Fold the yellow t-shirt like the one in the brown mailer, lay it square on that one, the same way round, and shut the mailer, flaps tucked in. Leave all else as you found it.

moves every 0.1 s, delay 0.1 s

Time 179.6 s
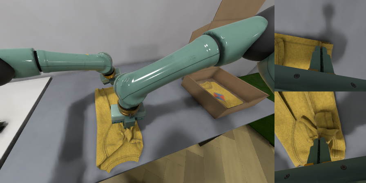C545 R487593292485599496597516521002e561511298 L466599363508592539593479530003e409527296 E500545

R491505496500500505500 L496501498502500495500
R491505496500500505500 L495501498502500495500
R492504496499500504500 L495502498502500495500
R492504497499500504500 L496502499501500496500
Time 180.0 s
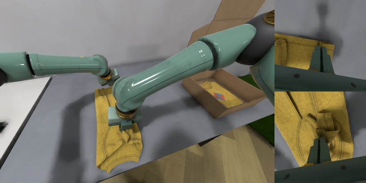C545 R483596290478598496595522521002e561514299 L464600363515590541591471529003e404529294 E500545

R495503498
hold
hold
R500499499 L500499499
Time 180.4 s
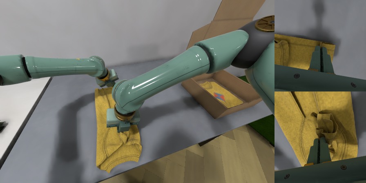C545 R482597290476597495595524521002e560515299 L464600363517590541591470529003e403530293 E500545

hold
hold
R497501500500500501500 L499500499
R495502500
R494502499499500502500 L498501499
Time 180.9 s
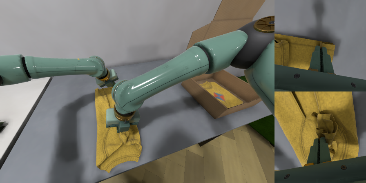C545 R480597290475597495595525521002e560516300 L463601362517590541591470529003e403530293 E500545

R494501499
R494502500500500502500 L499501499
R495502499500500502500 L499500499
R497501499
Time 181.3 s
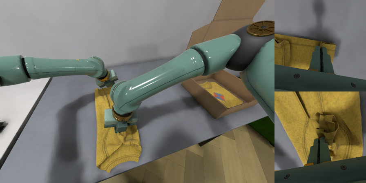C545 R478598290473596494594528521002e559517300 L463601362517590541591470529003e402530293 E500545

hold
hold
hold
R499499499500500500510 L499499499501500500506
R499499499500500500516 L498499499501500500513
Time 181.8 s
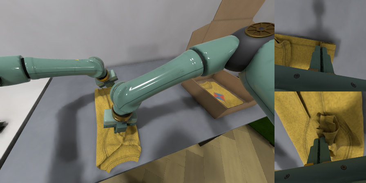C545 R478598290473596494594528521018e559518300 L462601362517589542591469529016e402530293 E500545

R498499499 L498498499
R498499499500500500509 L499498499500501500508
R498499499 L499498499
R499498499 L498498498
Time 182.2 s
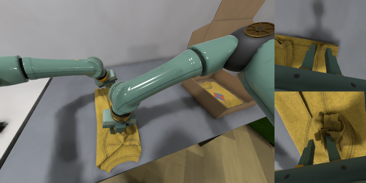C545 R477598290473596494594528521027e558518300 L462601362517589542591469528024e401530292 E500545

R499493499501500498500 L496493498
R500488500501500496504 L494488498
R500485500501500495500 L493485497
R501485499501500495500 L494485497500500499504
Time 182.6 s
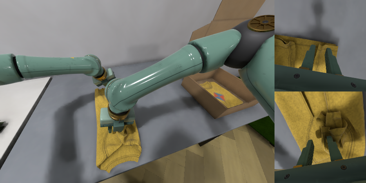C545 R477593290478597495595522521031e556514299 L459596361517589542591469528027e399528291 E500545

R501484499501500495500 L494485497e495489495
R503484501501500495507 L492486496499500501506e496488495
R514482509501499495500 L488483487497500504500e493486492
R526481518502497495506 L482481477495500507507
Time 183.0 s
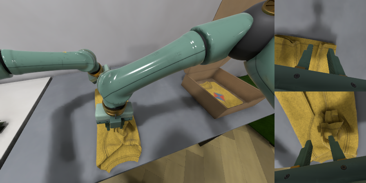C545 R481586292485599497596515522044e555508297 L455589358515591539592472529041e396523288 E500545

R533480523502497494500 L479479473494500509500
R534481523501497494505 L478479472494500510507
R533481523501497494500 L478479472493501510500
R534480524502497494506 L478479471493501510507
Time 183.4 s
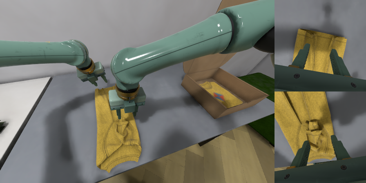C545 R493579301492600498596508526049e566504295 L447582348504594533594486530048e392516282 E500545

R534480524502497493500 L478478471493500510500
R532482522501498494500 L479480473494500509500
R520488514501499496500 L486488483496500506500
R508495505
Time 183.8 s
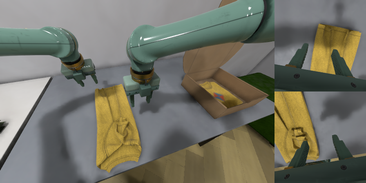C545 R505572309499600500596501529055e573501292 L439574338493596526595498530055e388510277 E500545

L499499499
L500499500499500501500
L500499499
hold
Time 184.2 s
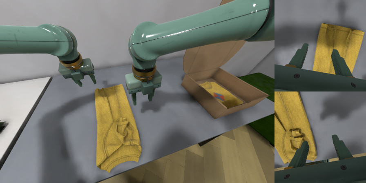C545 R505572309500600500596500530055e573501292 L439574338492597525595500530055e389509277 E500545

R500500500
B501499509
B502498526
B504497543
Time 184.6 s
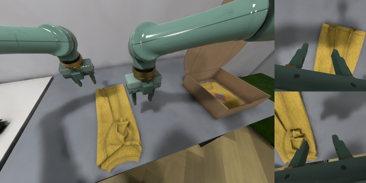C545 R505572309499600500596500530055e573501292 L439574338492597525595500530055e389509277 E500545

B506496556
B506495563
B506495565
B506496559
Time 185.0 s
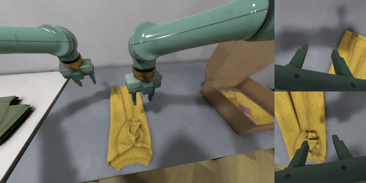C545 R505572309500600500596500530055e573501292 L439574338492597525595500530055e389509277 E500545

B505497548
B503498532
hold
hold
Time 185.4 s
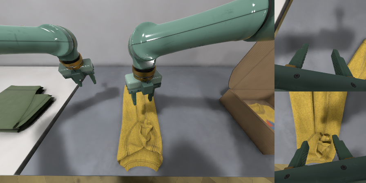C545 R505572309500600500596500530055e574501292 L439574338492597525595500530055e389509277 E500545

hold
hold
hold
hold
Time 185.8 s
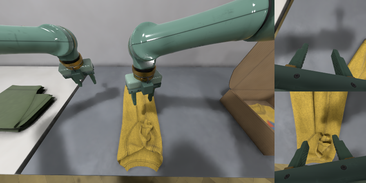C545 R505572309500600500596500530055e573501292 L439574338492597525595500530055e389509277 E500545

R501500498 L501499500500501500500
R503502494500503500500 L507501502499508500500
R506504489500507500503 L513502505498515501500
R508505487500508500500 L517503507497518501500
R508505486500508500500 L517502507497518501500
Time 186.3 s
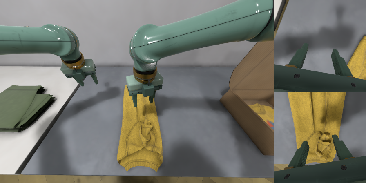C545 R507573306500600500597500524058e575500291 L442575339495597524599502516055e391511280 E500545

R508505486500508500500 L517503506497518500500
R508505485500508500500 L516503506497519500500
R507505486500508500500 L516502507498519501500
R508506486500508500504 L516502507498518501500
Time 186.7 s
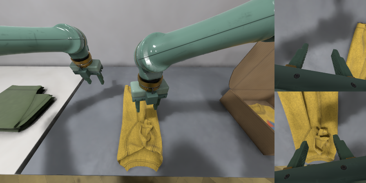C545 R511576300500600501599500511058e578498289 L450576343500598519599503485055e396514285 E500545

R508505486500508500500 L516503506497518501500
R507505486500508500500 L516502506497518500500
R507505486499508500500 L516503506497519500500
R508505485499508500500 L516502506498519501500
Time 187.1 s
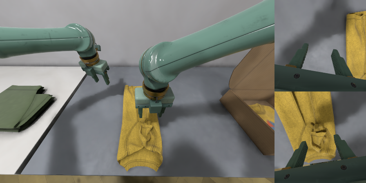C545 R514579294500600500600500499062e580496288 L457578346504599514591502459055e401517289 E500545

R508505486500508500500 L516503506498518501500
R508505486500508500504 L516502506497518501500
R507506486500508500500 L516502507497518500500
R507505487500508500500 L515503506498517500500
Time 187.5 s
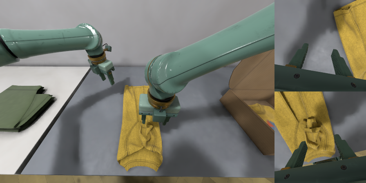C545 R517581289500600500599500488066e581494286 L463579348505599509579501439055e408520294 E500545

R504503491 L509502503499511500500
L503500501
hold
hold
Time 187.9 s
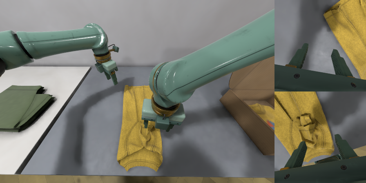C545 R518582286500600500598500483066e581493285 L466580350507600506570500429055e411522295 E500545

hold
hold
L500499499
L499499499
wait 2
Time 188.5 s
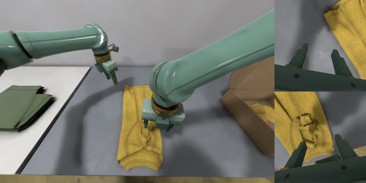C545 R518582286500600500599500483066e581493285 L466580349507600506571500429055e410522295 E500545

hold
R497509507500497500487
R494519516500494500473
R492524520500492500500
R493523518500492500500
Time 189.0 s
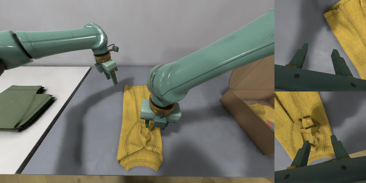C545 R516587291500600500599500488039e579499290 L466580349507600506571500429055e410522295 E500545

R496518510
R499514503501498500500
R500511500
R500511499
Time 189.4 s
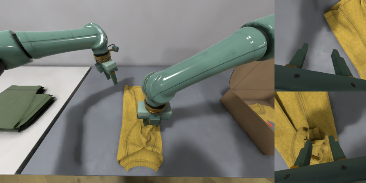C545 R515595295500600500600500495039e577505294 L466580349507600506571500429055e410522295 E500545

R500511499
R500511499
hold
R500501500
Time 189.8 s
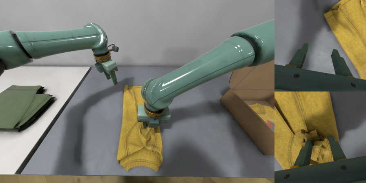C545 R515600295500600500600500495039e576507295 L466580349507600506571500429055e410522295 E500545

hold
hold
R499500500500500500492
R498500500500500500490
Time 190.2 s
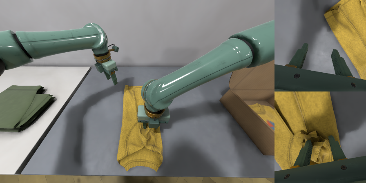C545 R514600295500600500600500495029e576507295 L466580349507600506571500429055e410522295 E500545

R497500499500500500496
R498499499500500500490
R498499499
R498499500500500500497
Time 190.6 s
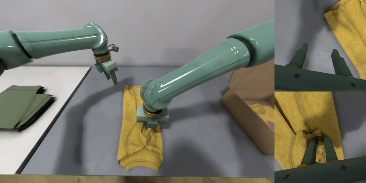C545 R513600295500600500600500495016e575507295 L466580349507600506571500429055e410522295 E500545

R497500500
R498500499500500500493
R498499499
R498499500500500500497
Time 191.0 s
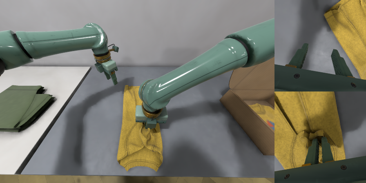C545 R513600295500600500600500494004e574507295 L466580349507600506571500429055e410522295 E500545

R497499500
hold
R498500499
R498500499
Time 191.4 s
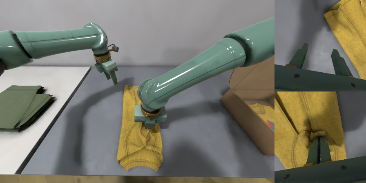C545 R512600295500600500600500494004e573507295 L466580349507600506571500429055e410522295 E500545

hold
hold
R500499500
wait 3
R498495499500500502500
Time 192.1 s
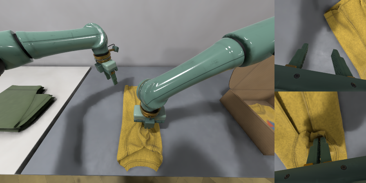C545 R511600295500600500600500494004e573507296 L466580349507600506571500429055e410522295 E500545

R495489498500500503500
R494486497501500503500
R493487498501500503500
R491492498500500504500
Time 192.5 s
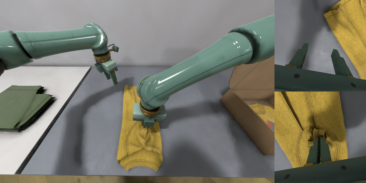C545 R509594295495600501600505494004e574505294 L466580349507600506571500429055e410522295 E500545

R490498498500500504500
R489500498500500504500
R489500498500500504500
R489500497500500505500
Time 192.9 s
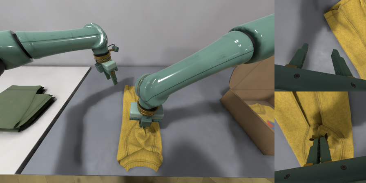C545 R504594294489599500599511494004e574506295 L466580349507600506571500429055e410522295 E500545

R490501498500500504500
R491502498500500503500
R492504498500500502500
R493504498501500502500
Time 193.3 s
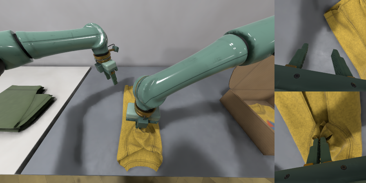C545 R500596293485599500599515494004e572508296 L466580349507600506571500429055e410522295 E500545

R493505498501500502500
R493505498500500502500
R494504499
R497502499500500501500
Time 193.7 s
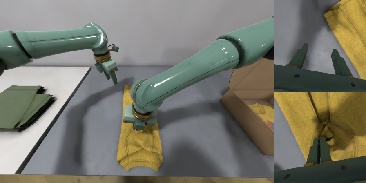C545 R498597293483599501598517494004e570509297 L466580349507600506571500429055e410522295 E500545

hold
hold
hold
R497500498500500501500
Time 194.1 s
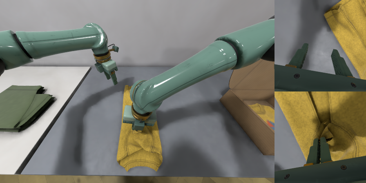C545 R498598293483598501598517494004e570510297 L466580349507600506571500429055e410522295 E500545

R494501496500500502500
R493502495500500503500
R494502496
R496501497
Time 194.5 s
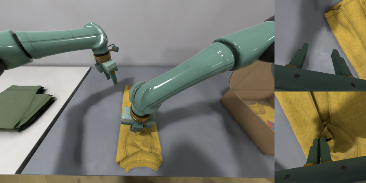C545 R495599291480598501598520495004e569511297 L466580349507600506571500429055e410522295 E500545

R498500499500500501500
hold
hold
hold
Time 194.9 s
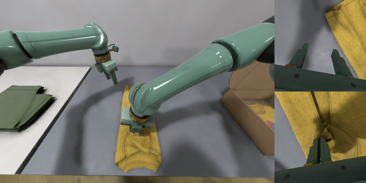C545 R495599291479598501598521495004e569511298 L466580349507600506571500429055e410522295 E500545

R499499499500500500508
R498499499501500500521
R497499499
R497498499
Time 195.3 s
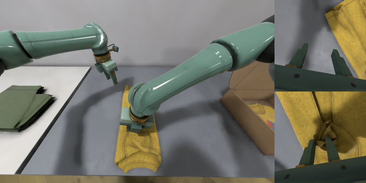C545 R494599291479598501598521495025e568511298 L466580349507600506571500429055e410522295 E500545

R498492500500499499500
R500487500500498497500
R500484500500498497500
R500484500500497497503
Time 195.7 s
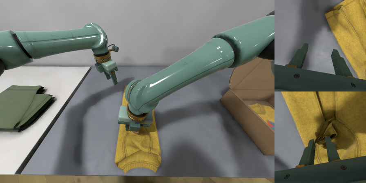C545 R494593291482598501598518497025e567508296 L466580349507600506571500429055e410522295 E500545

R500484500500497497500
R502485502499497496504
R509485511500492496500
R518486520501486496505
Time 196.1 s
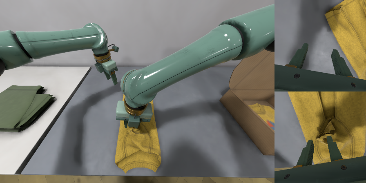C545 R496587295487599500599513507036e568504295 L466580349507600506571500429055e410522295 E500545

R523487525501483495500
R523487527501482495504
R522486526501482495500 L500499499
R523486526501482495504
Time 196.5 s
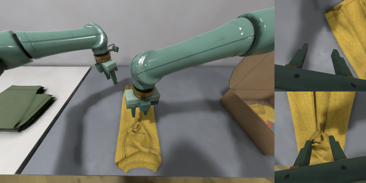C545 R506581305494600499594506532044e576506294 L466580349507600506571500429055e410522295 E500545

R523486526501482495500
R522488526502482495500 L501500500500501500500
R515494525502482498500 L504501501501505499500
R508501525502483502500 L507502502501510498500
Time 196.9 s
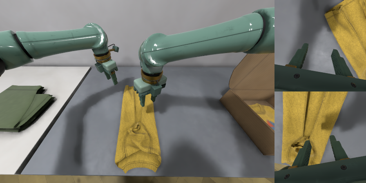C545 R513577315499600500584501553044e581508294 L467580350507600506569500427055e410522295 E500545

R504504524502483503500 L509503502501513498500
R504504524503483503503 L509504502501514498497
R504504523503482504500 L509503502501514498500
R503504523502482504500 L508503502501513497500
